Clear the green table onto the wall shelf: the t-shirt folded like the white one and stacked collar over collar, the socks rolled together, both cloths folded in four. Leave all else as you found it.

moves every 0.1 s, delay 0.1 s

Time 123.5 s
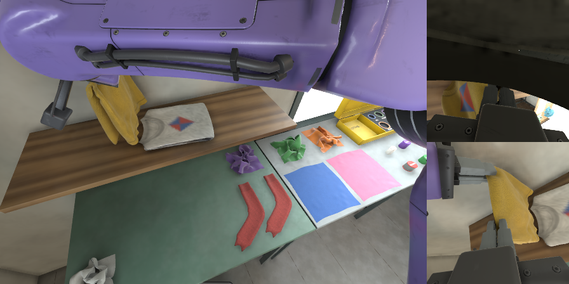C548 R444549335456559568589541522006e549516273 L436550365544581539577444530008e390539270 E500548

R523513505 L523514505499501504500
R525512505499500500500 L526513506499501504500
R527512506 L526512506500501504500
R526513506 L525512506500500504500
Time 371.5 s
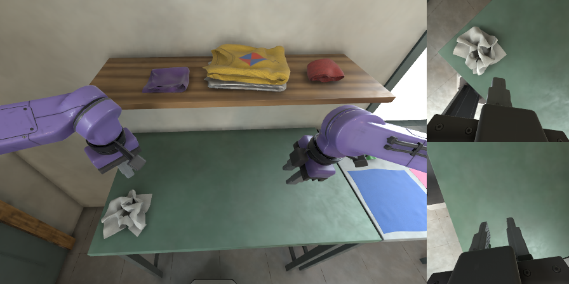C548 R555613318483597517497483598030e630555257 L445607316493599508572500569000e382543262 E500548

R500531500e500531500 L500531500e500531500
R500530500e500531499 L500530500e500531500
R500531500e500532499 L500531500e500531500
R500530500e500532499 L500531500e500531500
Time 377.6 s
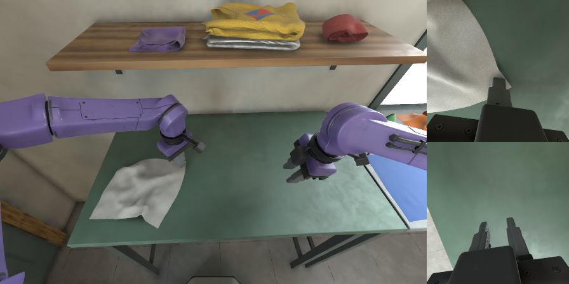C548 R555611318483597517497483598030e630556258 L477630339500600499566501575000e412549295 E500548

L535502503
L535502503
L535502503501499499500
L536502503
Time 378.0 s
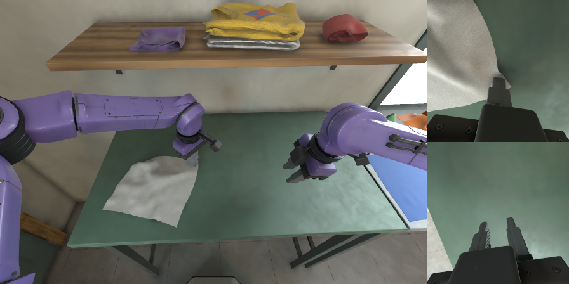C548 R555611318483597517497483598030e630556258 L487630341499600499565501576000e421550299 E500548

L536502502500499499500
L536502502500499500500
L536502502500498500500
L536502502
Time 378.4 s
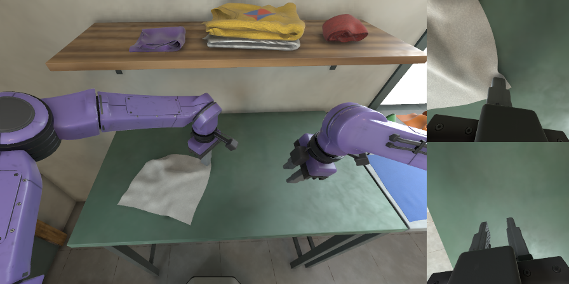C548 R555611318483597517497483598030e630556258 L497630341500600500564500577000e428551301 E500548

L536502501
L535502501500499499500
L533502501
L528502501
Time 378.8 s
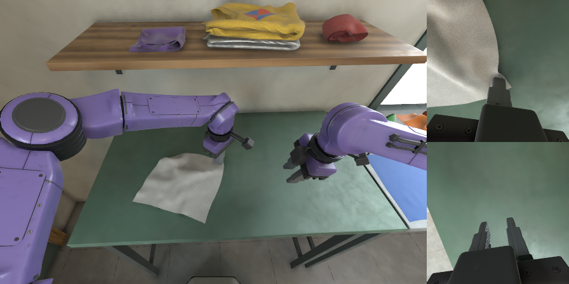C548 R555611318483597517497483598030e630556258 L509630342500600500563500578000e439553303 E500548

L523502501500499500500
L515502500
L509502500
hold
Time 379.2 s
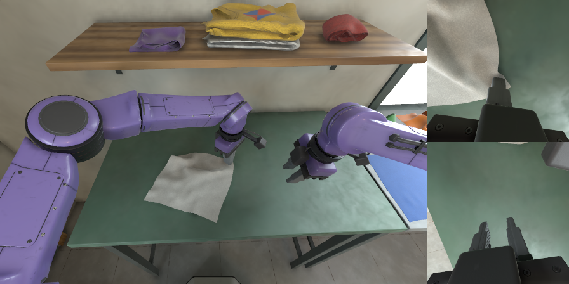C548 R554611318483597517497483598030e630556258 L515630342500600500562500579000e445554303 E500548

hold
hold
R498500498 L501491498
R496500496 L499481497501499499510
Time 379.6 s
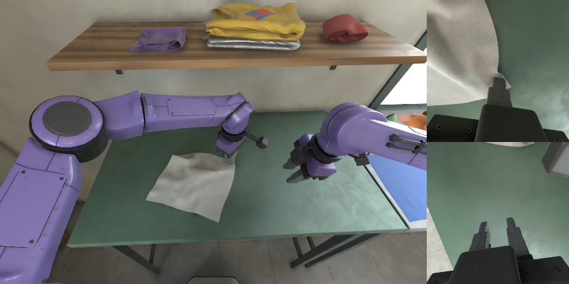C548 R555611318483597517497483598030e630556258 L516630342500600500562500579000e445554303 E500548

R491500493500503500500 L491472492503496498508
R486500490499505500500 L480470487506493497504
R479501488498506500500 L464472481508490496500
R475502487498507500503 L451476476509489495505
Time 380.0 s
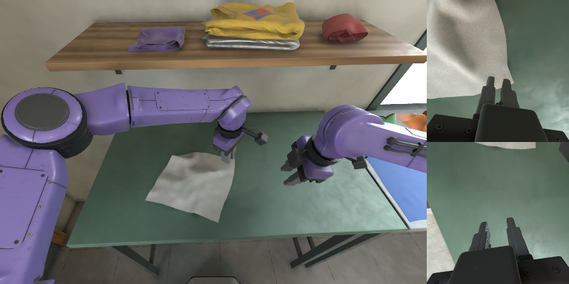C548 R552612316484597517500483599030e629555258 L512623340502600504558496581013e440550301 E500548

R471502486498507500500 L442481472509489495500
R468502485498508500500 L438486470508489495505
R464503484498509500500 L439491470505489495500
R459504484497510500500 L442496471501489496504
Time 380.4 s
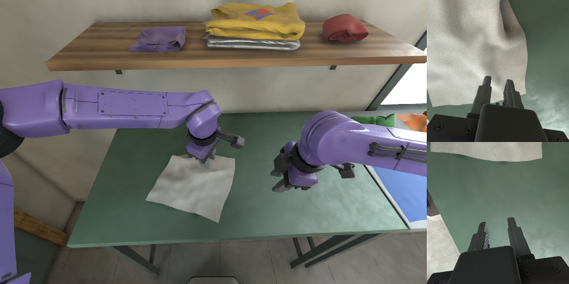C548 R542612311485598516510485598033e623546264 L493616330507599515546484587023e413543292 E500548

R453505482496511499500e460468532 L445500472496489496500
R447507481496512499500 L446502473493489496504
R442508480496513499500 L448504473492489496500
R439510479496513500500 L449505473491490496503
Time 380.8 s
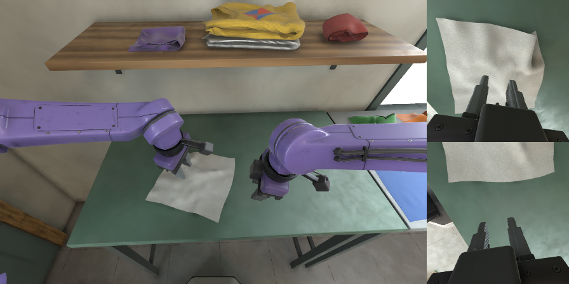C549 R526614306489598514522489597033e609535274 L476616322510599512535485593031e396545281 E500548

R440513478496512500500e435475531 L452507472491490496500
R444516479495511501500 L455510473491490497500
R452519482495509502500 L462515475491491498500
R462521485495507502500 L470519480492493500500
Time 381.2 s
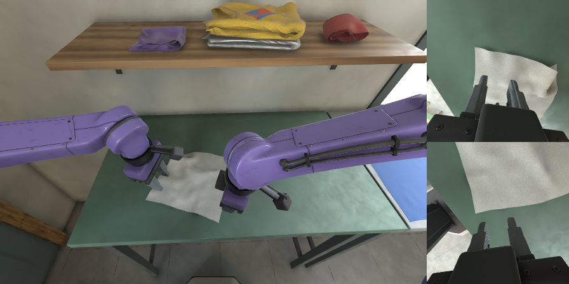C548 R509618299491599511534493594033e590528283 L462619314513599505524492597034e383551270 E500548

R476516490496505502500 L481516486
hold
R496504498
hold
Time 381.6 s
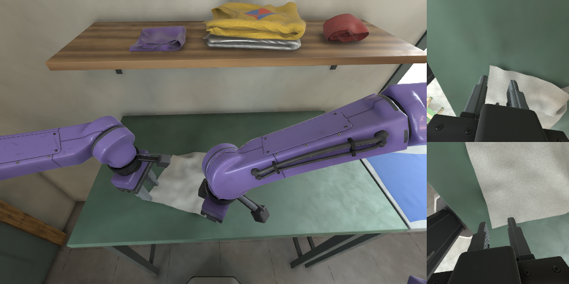C549 R503622297490599508538497593033e583528286 L458623310513599500521497598034e380554267 E500548

hold
hold
L500501500
R499504500 L501505500
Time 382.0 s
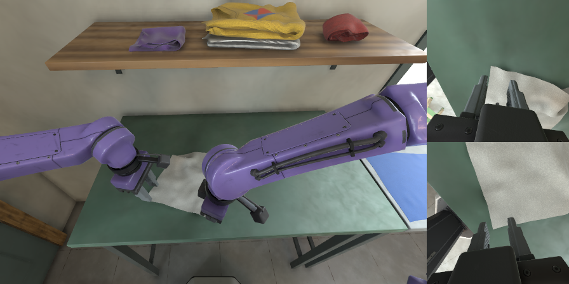C548 R503623297490599507538497592033e582528286 L458623310513599500521497598034e380554267 E500548

R499509500 L501510500
R499514501 L501514500
R499516501 L501515500
R499516501 L501516499
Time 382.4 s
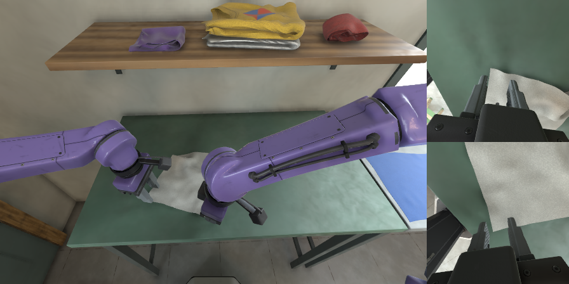C548 R502625297490599507538497592033e581529287 L458626310513599500521497598034e380555268 E500548

R499515500 L501515499
R499512500500499500500 L501511499
L501508500
R500504500
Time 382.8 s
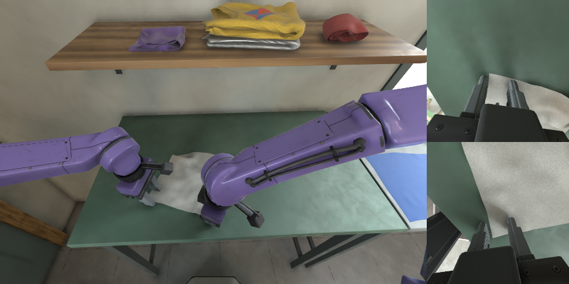C548 R502630297490599507537497593033e579530289 L458630310513599500521497598034e381556269 E500548

R500504500
R500503500 L500503500
R500502500
L500502500
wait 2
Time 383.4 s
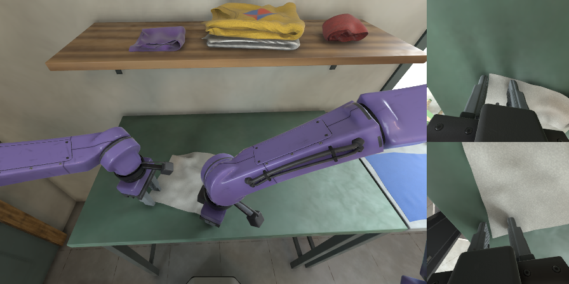C548 R502630297490599507537497593033e578530289 L458630310512599500521497598034e381556269 E500548

R500502501500500500493 L501502500500500500490
R501502502 L501502502
R502502505500501500490 L502502504501500500490
R503501507501501500490 L503502507502500499500
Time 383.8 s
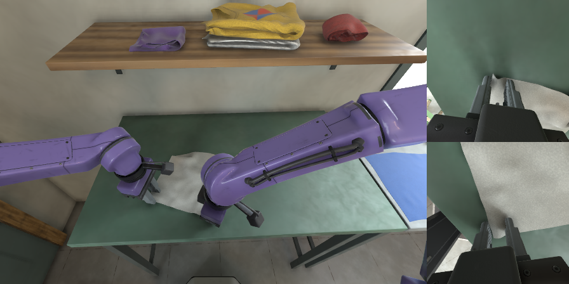C548 R502630297490599507537497593015e579530289 L458630311512599501521497598014e381555270 E500548

R504502508502501499492 L503502509503500499493
R504502510505500498492 L503502510505500498493
R504502510506500498494 L502502510506500498495
R503502507505500498500 L501502508
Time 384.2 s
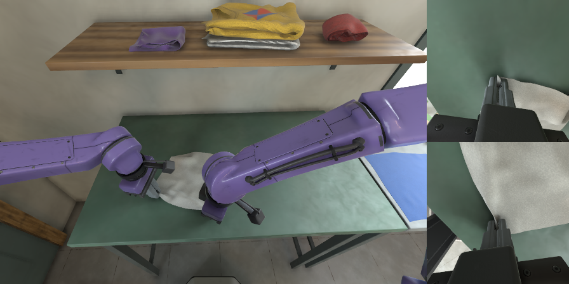C548 R503630300491599511538493592002e578529289 L459630313513599505521492597002e381556270 E500548

R502502505
hold
hold
hold
hold
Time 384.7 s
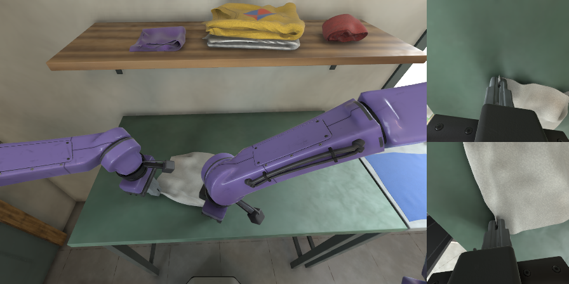C548 R504630301492599514538490592002e577528288 L459630314514599507521490597002e381556270 E500548

R501495503501496500500 L501496503501501499500
R502488504502493499500 L501489503502503499500
R502477505503489499500 L502478502503504498500
R503469506505488498500e516494490 L502468501505503498500
R504462511507488498500e519493487 L504462503507500497500
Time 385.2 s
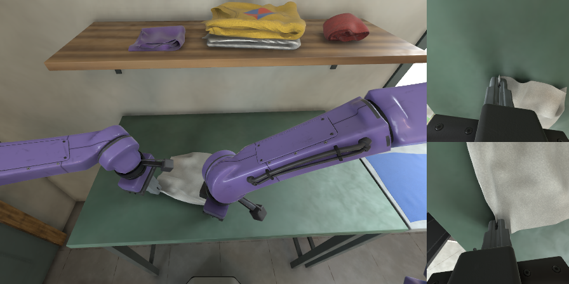C549 R504626301492599515531488594002e581527285 L460626314516598509523488596002e380555267 E500548

R507460516509490498500e519492485 L505460507508497498500
R509457522510492498500e520491482 L507458512509494498500
R512456525510493498500e520492482 L509456514510493498500
R513455528511493498500e520494482 L511455516511493498500
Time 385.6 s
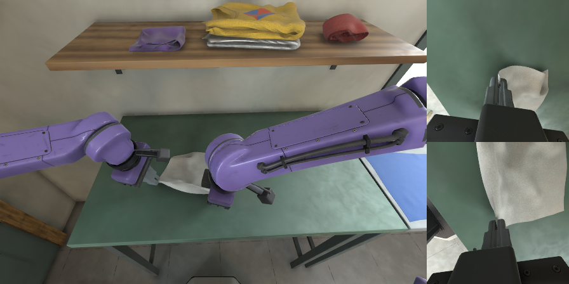C549 R506613307492597523520479596002e587525281 L461613317518597518520479596002e380552264 E500548

R514455528510493497500e520496484 L511454516511493498500
R513455528510493498500 L511455516510493498500
R512455527509492498500 L511455514509492498500
R512456526509492499500 L511456513509492499500
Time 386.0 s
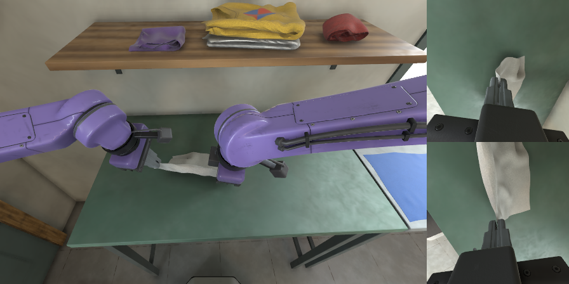C548 R510599315491594533512469594002e593524276 L464599322518594530512468594002e382547264 E500548

R512456525509492499500 L511456512508492499500
R512456524508492499500e517504491 L511456511508492500500
R512457524508492499500 L511457511508491499500
R511461522507492499500 L510461509507492500500
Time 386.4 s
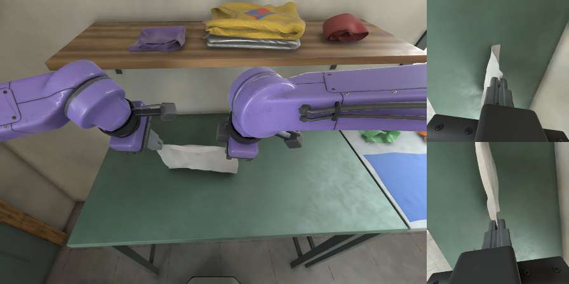C548 R514585323489591540504460592002e599524273 L468585325515591539504460592002e386540265 E500548

R510467519506493500500 L509467508506493500500
R506478512504496500500 L506478505
R504489507
R502502502 L502502500
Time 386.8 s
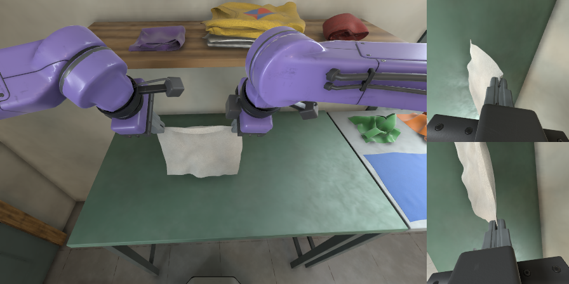C548 R516576328486589544498455589002e601525272 L470576328512588545498455589002e389536265 E500548

R501512499499500500500 L502512498499500499500
R502522496497500500500 L502521496497500499500
R503527493496500500500 L502527493496500499500
R502530489495500500500e504508507 L502530489495500500500
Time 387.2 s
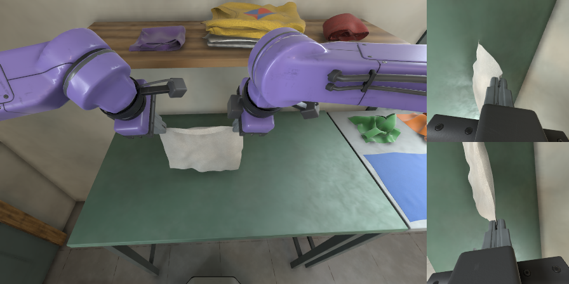C548 R517579328486589543497456590002e602526272 L471579327513589544497456590002e389537266 E500548

R501530484494500500500 L501531485494500500500
R501529480493500500500 L501529480493500500500
R501528477493500500500 L501528477493500500500
R501527476493500499500 L501527475493500500500
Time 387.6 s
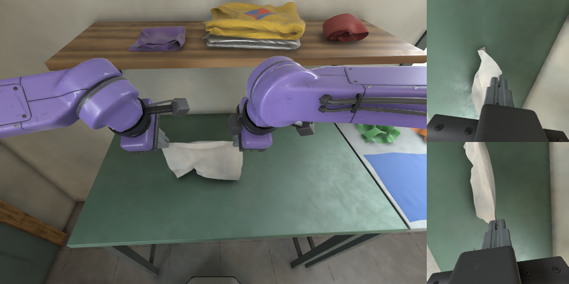C549 R517588325486591539497461592002e603528273 L471588323513591540497461592002e388539267 E500548

R501527475492500499500 L500527475492500500500
R500527475492500499500 L500527475492500500500
R500526475491500500500 L500526475492500500500
R501526475491500500500e502507505 L501526475492500500500
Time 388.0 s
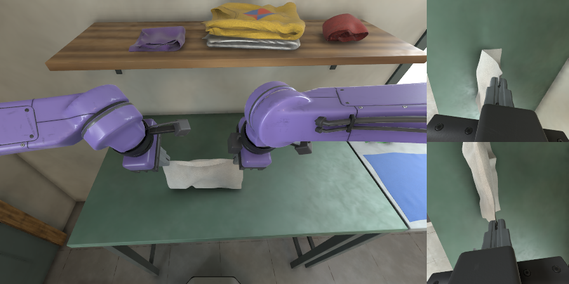C548 R518596317487594531497468595002e603529274 L471596316513594532497468595002e386541267 E500548

R501525475491500500500e503508506 L501525475491500499500
R501525474492500500500 L501525474491500499500
R501525474492500500500 L501524474491500499500
R501525473491500500500 L500525473491500500500
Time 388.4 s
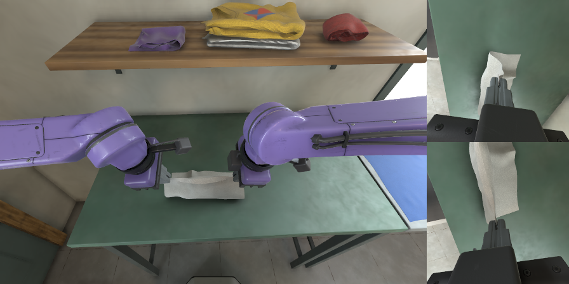C549 R518605308487597522497478597002e604531276 L472605307513596523497477597002e385544268 E500548

R501523474491500500500 L500524473491500500500
R501521476492500500500 L501521476492500500500
R501517480494500500500 L501517480494500500500
R500511486 L501511487496500500500
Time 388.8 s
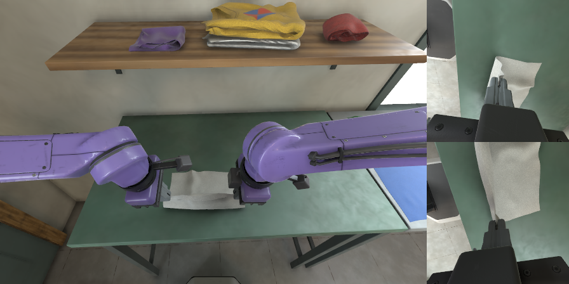C548 R518612301487598513497486599002e604532277 L472612299514598514497486599002e385546269 E500548

hold
R500502497 L500502497
R500501499499499500500
hold
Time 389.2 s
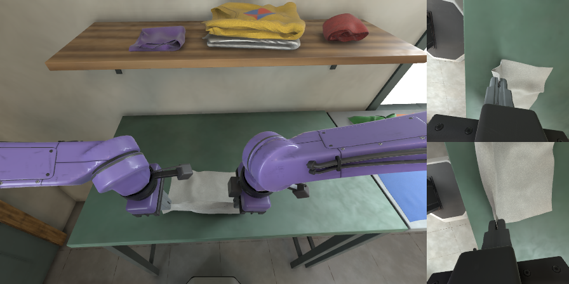C548 R518614298487599511497489599002e603533278 L472614297514598512497489599002e385547269 E500548

hold
hold
R500500507497500499500 L500500506497500500500
R500500514494501499500 L500500512493500501500
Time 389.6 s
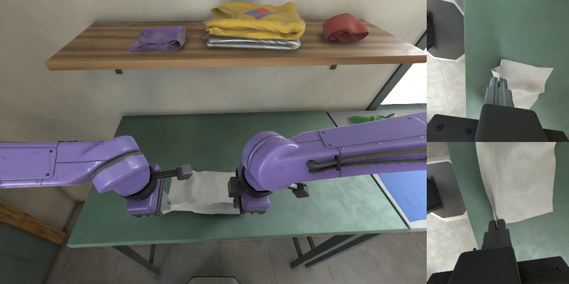C548 R518614298487599510496489599002e603533278 L472614297514598512497489599002e385547269 E500548

R500500522490501498500e494511515 L500500519490500502500
R500500526488500499500 L501500524488500502500
R501500528487500499500 L501500526487500502500
R501501528487500499500 L502501526487500501500
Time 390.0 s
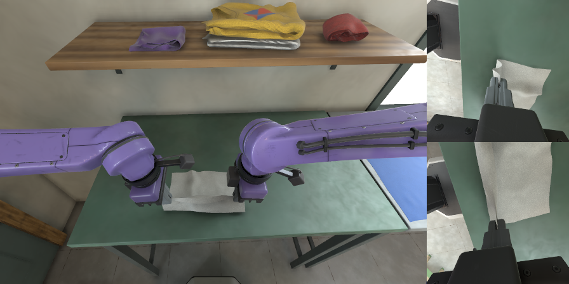C549 R518614304489599500497499600002e602536282 L472614302512599501497499600002e388546274 E500548

R502504528488500499500 L502504526487500501500
R502508528488500499500 L502508526488500500500
R502512528489500499500 L501512526489500500500
R502516526489500499500 L501515525489500500500
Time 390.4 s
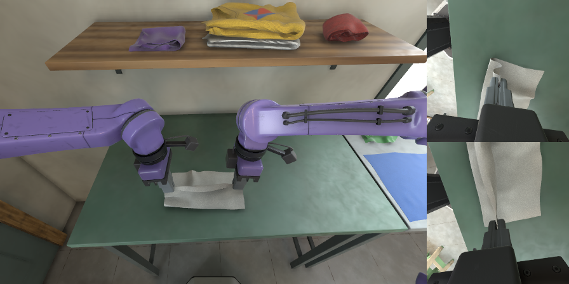C548 R519615313490599487497513599002e598540288 L473616310511599487497513599002e394547281 E500548

R501519523489500500500 L501518522489500500500
R500521519489500500500 L500520519489500500500
R500522515489500500500 L500522515489500499500
R500520511490500500500 L500521511490500499500
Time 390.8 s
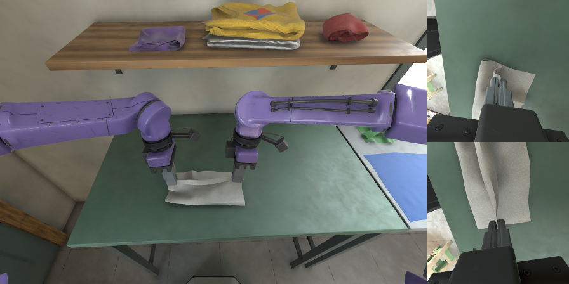C549 R519621320491596475497525597002e593545294 L473621317511596475497525597002e399550287 E500548

R500515507 L500515507
Re497510506
L500503501
hold
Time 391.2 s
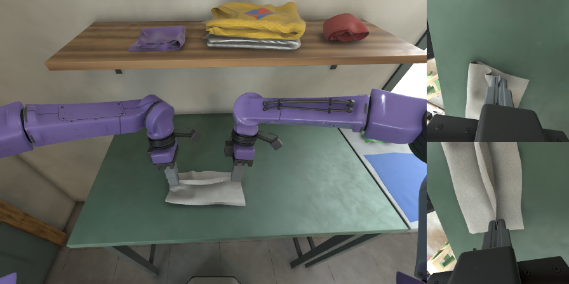C549 R519626322491594467497532595002e591549296 L473626320512594468497532595002e401552289 E500548

hold
hold
R499500502499501500500 L500500501498500501500
R499500504498501500522 L500500503497500501522
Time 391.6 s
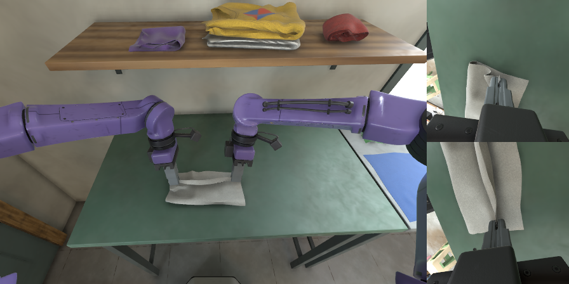C549 R519626322491594468497532595002e591549296 L473626320512594468497532595002e401552289 E500548

R499498509 L500499508
R499497512500500500526 L500498512500499500518
R499497513502500500500 L500497512502500500500
R499497510503500500500 L500496510504500500500
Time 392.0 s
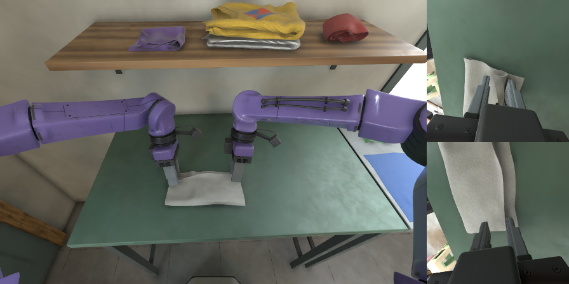C549 R519625326491594467497533594028e589550297 L473626323511594467497534594028e403552290 E500548

R500494509507500500500 L500493509507500500500
R500490508511500500496 L500489508511500500496
R500484504516500501500 L500484505516500500500
R500479497520500500494 L500480499519500501494
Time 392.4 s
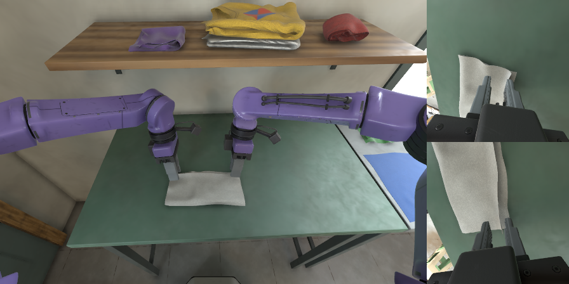C549 R518623328490597476498524597024e590547295 L473623325511597476497524597024e401550289 E500548

R500480487521499499500e518477479 L500480490521500503500
R500484478520499497496e515477479 L501484481520500504496
R501492473516500496500 L501492475516500505500
R501499472511500496500 L501499474511500504500
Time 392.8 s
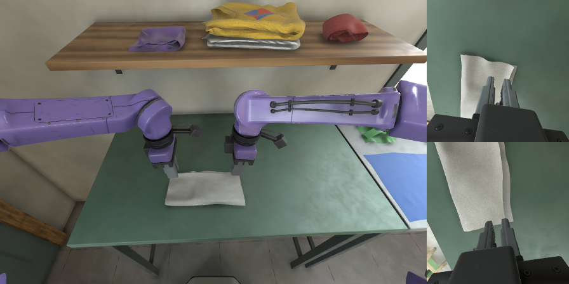C548 R518618323492600497497503600014e595540289 L473618321507600497496503600014e397545283 E500548

R501502479507500497500 L500502480507500503500
hold
hold
R500501499500500500500
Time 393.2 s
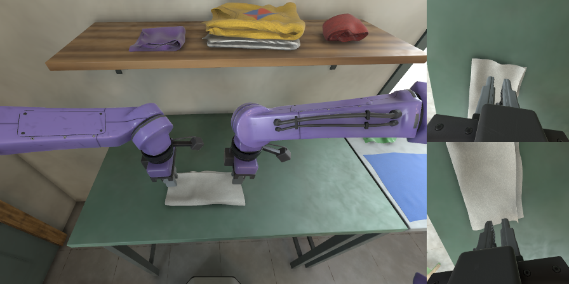C548 R519618318495600503497497600014e596537287 L473618316505600503496497600014e396544281 E500548

hold
hold
R503498500 L500500500500504500500
R507497499501500501500 L500500500500508501504
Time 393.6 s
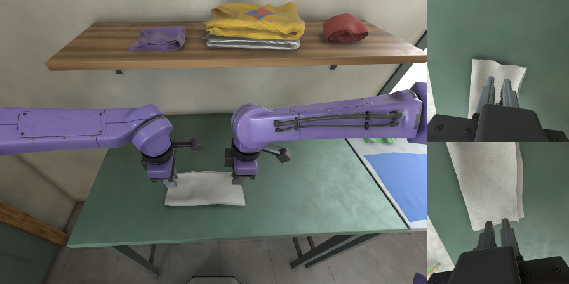C548 R519618318495600503497497600014e596537287 L473618316505600503497497600014e396544281 E500548

R513494499 L499499500501514501500
R518493499502500502503 L499499500501519501506
R521492499503500502500 L499499500502523501500
R523492499503500502500 L498499500502525502500
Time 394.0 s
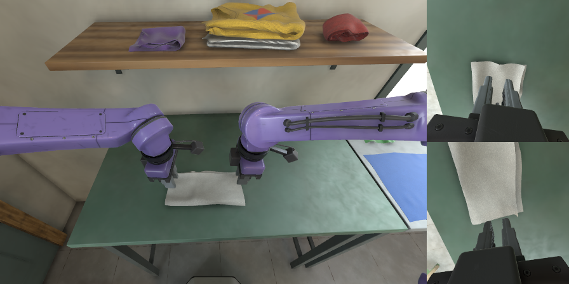C548 R523617318493600505497495600017e599537285 L473618316504600503511496599020e396544281 E500548

R524492499503499502500e527507482 L498499501502525502500
R524492499503499502500e527509482 L498499501502525502505
R525492499e527510481 L499499500502525502500
R526492499503500501503 L499499500502525502500
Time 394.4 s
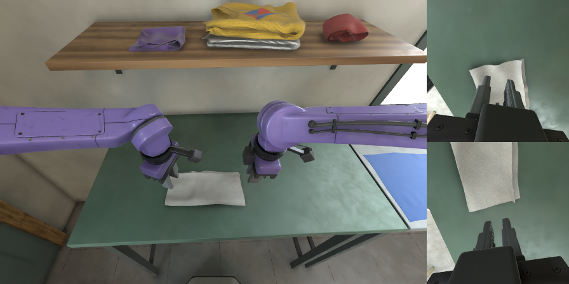C548 R531614318490599508497491600017e610539278 L472618316504600505541494591025e396543280 E500548

R526493499503500502500 L499500500502524502500
R527493499503500502500 L499500500502524502505
R527493499503500502500 L499500500502524502500
R528493499 L500500500502525502500
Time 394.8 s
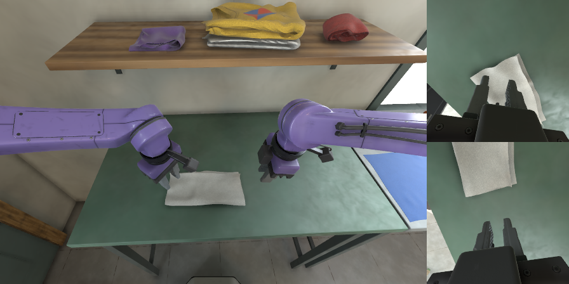C548 R539611317488599512497488599020e618543270 L472618316503600506563493577030e396543280 E500548

R528493498502501502500 L500500500501525502500
R528493498502503502504 L500501500501525501503
R529493498502504502500 L500502501501525501500
R530494499501505502500 L499503501501525501500
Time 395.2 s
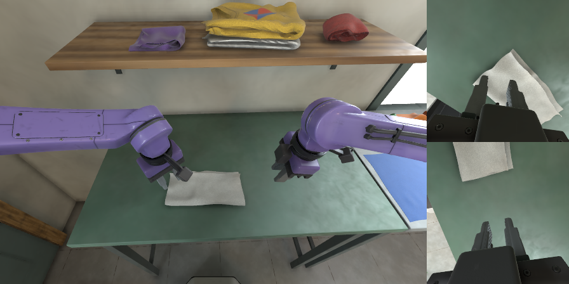C548 R548609317486598514499485599024e625548262 L472618316503600507582494557033e396542280 E500548

R531494499501505502500 L499504500501525502500
R531494499501506503503 L499505500501524502504
R532494498501506503500 L500506500501524502500
R533494498501506502500 L500506501501525501500
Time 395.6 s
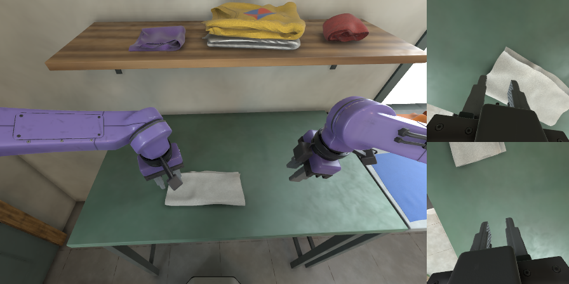C548 R558607317484597516506484599027e631556254 L471619316503600507594495534037e396543280 E500548

R534495498501505502500 L500507501501525501500
R533495498501505502503 L500507501501524501503
R529496499501504502500 L500507500501521501500
R524497499501504501500 L500505500501517501500
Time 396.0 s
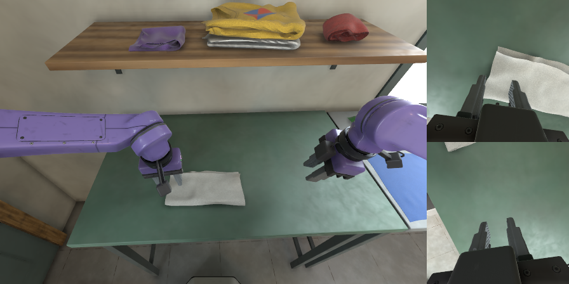C548 R568606316482597519511483598030e635566246 L472621317504600507600495508040e396543280 E500548

R516498499 L500503500500511501500
hold
hold
hold
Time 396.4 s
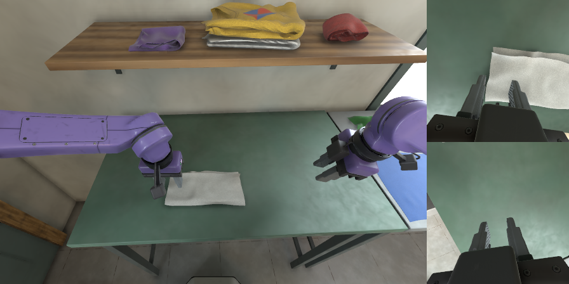C548 R572605316482596520514483598030e636570243 L472622317504600507600496499040e396543280 E500548

hold
L500501500
L500505500
L500510500
L501514500
L501516500501500499500
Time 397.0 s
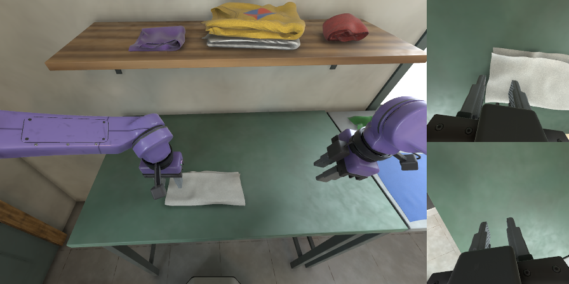C548 R572605316482596520514483598030e636570244 L472624317504600507600496499040e396544281 E500548

L501517500
L501516500
L501512500
L500508500
